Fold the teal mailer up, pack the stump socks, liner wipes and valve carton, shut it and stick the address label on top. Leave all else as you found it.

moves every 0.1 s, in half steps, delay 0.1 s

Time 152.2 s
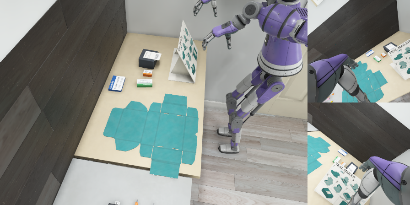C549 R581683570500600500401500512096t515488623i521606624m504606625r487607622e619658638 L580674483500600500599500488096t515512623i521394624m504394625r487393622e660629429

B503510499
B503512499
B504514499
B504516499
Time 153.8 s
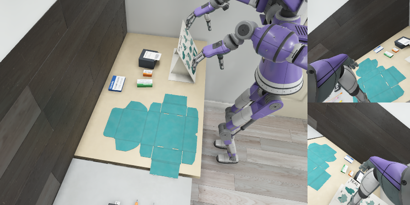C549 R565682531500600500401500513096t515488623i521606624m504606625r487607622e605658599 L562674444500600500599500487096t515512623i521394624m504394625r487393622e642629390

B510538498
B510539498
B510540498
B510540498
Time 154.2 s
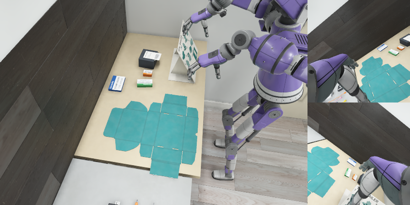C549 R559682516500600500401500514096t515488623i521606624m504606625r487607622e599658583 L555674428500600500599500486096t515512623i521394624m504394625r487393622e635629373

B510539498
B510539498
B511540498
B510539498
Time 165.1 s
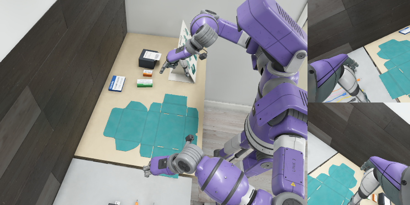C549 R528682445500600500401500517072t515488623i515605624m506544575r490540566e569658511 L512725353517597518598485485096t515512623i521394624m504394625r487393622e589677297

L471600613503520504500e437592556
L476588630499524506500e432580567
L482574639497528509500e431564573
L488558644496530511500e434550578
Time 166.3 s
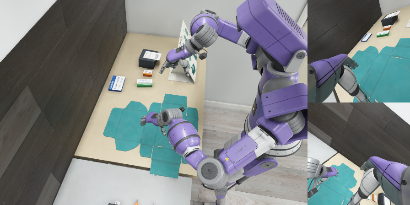C549 R528682445500600500401500517072t515488623i515605624m506544575r490540566e570658511 L507754424501600500577500436096t515512623i521394624m504394625r487393622e555702339

hold
hold
hold
hold
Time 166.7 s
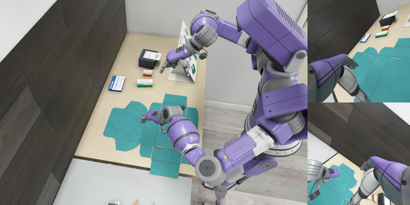C549 R528682445500600500401500517072t515488623i515605624m506544575r490540566e569658511 L507754425500600500576500435096t515512623i521394624m504394625r487393622e555702340

hold
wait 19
R492538522500498500500t500502501i500492502e523502526 L499540518
R481574544500494502500t500507502i500487502e541522550 L498580533502500500500
R479590554498486502500t500512501i500484497e551546558 L499600529
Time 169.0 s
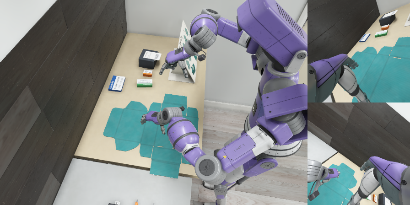C549 R526690450499600500401499515065t515490624i515597625m506544575r490540566e574660516 L507763428501600500576500435096t515512623i521394624m504394625r487393622e556706344

R478588550497476505500t500513500i500488493e554564554 L498598514500500502500
R480588546499472506500t500509500i500490486 L498580502
R480588546499472506500i501491486 L500560498
R480586546497472507500t500502497i500496493 L500544500
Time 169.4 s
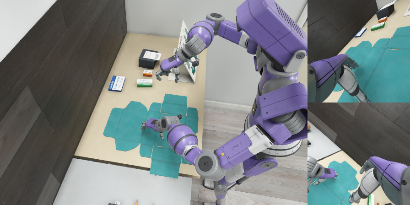C549 R521709460496600499400496496043t515503625i515580612m506544575r490540566e586673527 L507780430500600500576500435096t515512623i521394624m504394625r487393622e559713349

R480590548497472507500t500507492i500498496 L502538502
R480590548499472506500t501512483i500499498 L500522502
R480588548499472506500t501511492i500498499m500500499
R480590548497472505500t500509502i501491497m500500497r500500498
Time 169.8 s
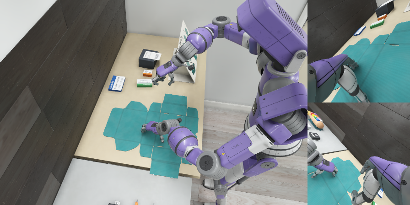C549 R516729471493600497404492474030t516515612i516577608m506544574r490540566e597680532 L507784430499600501576502435096t515512623i521394624m504395625r487393622e560715351

R480588548497472505500t499496502i500501500m500499500r499500500e521514506
R480588548497472507500t500499494i500501500m500500501r500500501e511510502 Lm500498501
R480586546497472507500t500499491i499505501
R483584544499474506500 Lm500497500
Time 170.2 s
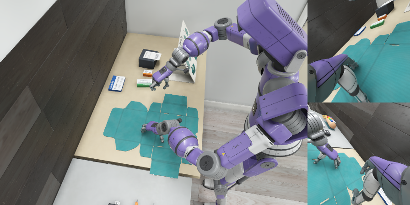C549 R512749481491599492412488455029t516516610i516576607m506544574r490540566e599683533 L507784430498600501576502435096t515512623i521394624m504395625r487393622e560715351

R483578542499474506500t500500497
R483582540499474506500e492554477 Lm500496500
R484590535499474506500e497584462
R494598523499478506500e496584454
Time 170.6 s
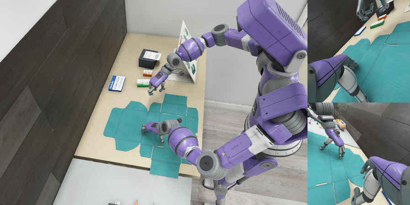C549 R509767489488599489422484439029t516516607i516578608m506544574r490540566e597695527 L507784430498600501576502435096t515512623i521394624m504395625r487393622e560715351

R498600511501488504500 Lm500496500
R499574504502494502500
R498530500
R498504502500500502500
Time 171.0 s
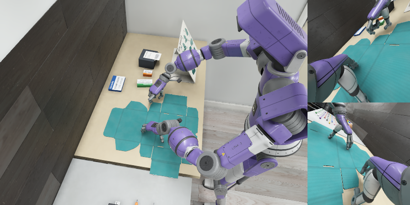C549 R509782490488599488427483434029t516516607i516578608m506544574r490540566e596705519 L507784430498600501576502435096t515513623i521394624m504394625r487393622e560715351

hold
hold
Lt500499500m500496500
hold
R498500500
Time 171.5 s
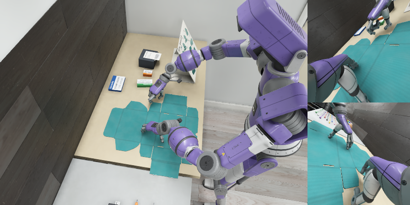C549 R509782491487598488427482434029t516516607i516578608m506544574r490540566e596705519 L507784430498600501576502435096t515512623i521394624m504393625r487393622e560715351

R496500501
Lm500498500
Lm500499500
hold
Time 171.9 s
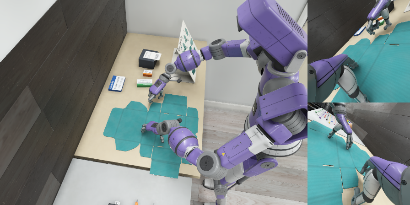C549 R508782491487598488427482434029t516516607i516578608m506544574r490540566e596705519 L507784430498600501576502435096t515511623i521394624m504392625r487393622e560715351

hold
Lm500500501
hold
Lt500498500
Lt500497500m499500500
Lm499501500
Re509516492 Lt501497501
Re514528485 Lt501497501
Re515532483 Lm500501501
Re513532481
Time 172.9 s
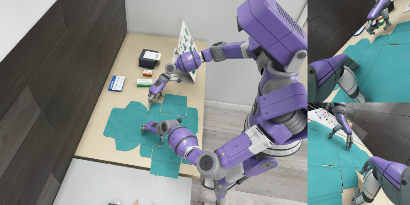C549 R508782491487598488427482434029t516516607i516578608m506544574r490540566e598710517 L507784430499600501576502435096t515510623i521394624m504392625r487393622e560715351

Re512532478 Lm500502501
Re510532474
Re509532472
Re507530470 Lm500502501
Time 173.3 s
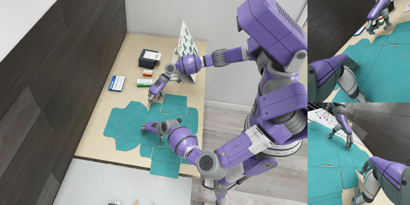C549 R508782491487598488427482434029t516516607i516578608m506544574r490540566e600717511 L507784430499600501576502435096t516510623i521394624m504393625r487393622e560715351

Re504530467
Re502528463 Lm500503501
Re499528460
Re497524462
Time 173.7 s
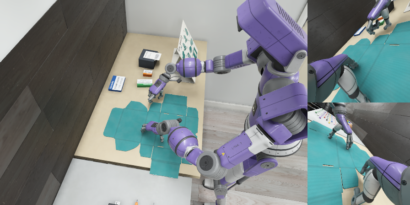C549 R509782491487598488427482434029t516516607i516578608m506544574r490540566e601723503 L506784430498600501576502435096t516509623i521394624m504393625r487393622e560715351

hold
Lm500503501
hold
hold
Lm500504501
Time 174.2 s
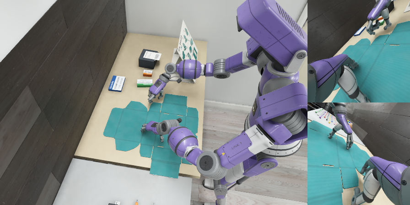C549 R509782491487598488427482434029t516516607i516578608m506544574r490540566e601725501 L506784430498600501576502435096t516509623i521394624m504393625r487393622e560715351

R500506498
R499528494 L501514496
R498544488 L501518496
R495532483 L503518495t500498500
R492510479
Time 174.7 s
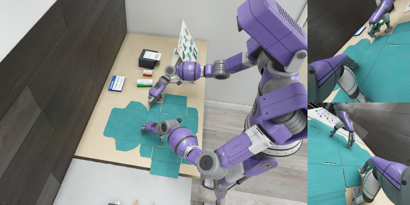C549 R508787489487598488427482435029t516516607i516578608m506544574r490540566e599725498 L506784431498600501576502435096t516510623i521394624m504394625r487393622e560715351

R497508480 Lt500497501
R497506482
R497498484
R495486483t504501500
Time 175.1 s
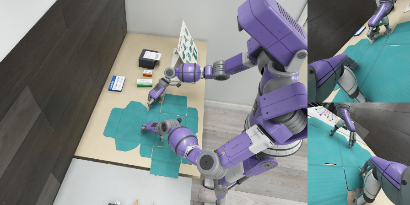C549 R508787487487599489426483434031t513515607i516578608m506544574r490540566e599726498 L506784431498600501576502435096t515511623i521394624m503394625r487393622e560715351

R494472479
R494462475t506503499 Lm501502501
R492460467 Lt502497500
R491460459t507504498
